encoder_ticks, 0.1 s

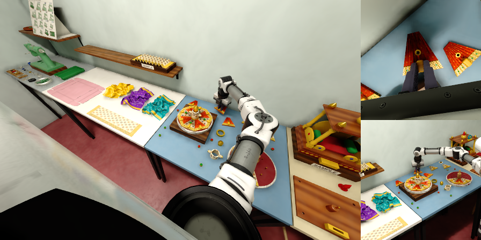R joints 18 88 -97 54 84 -78 -120, 941 81 864, 16 -7 -98, -40 -92 0, 13. Torso joints 659. Base. Camera 240 37 1449, 59 31 -74, 47 -88 0
2257,3054,939,2660,3005,1161,687,13,659,0,0,2048

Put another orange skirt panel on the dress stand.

2296,3081,913,2687,3027,1135,887,0,657,0,0,2048
